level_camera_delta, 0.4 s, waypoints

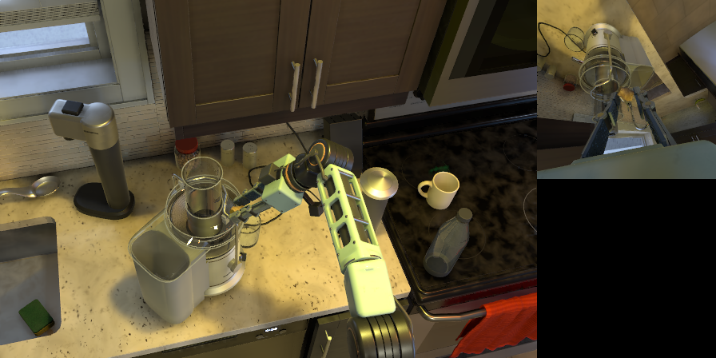R -8 1109 745, -59 80 13, -22 -1 -98, 32. Base. Camera 1553, 4 80 60, 100 -5 0

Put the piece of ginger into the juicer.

R443455565501496502491 B500500500
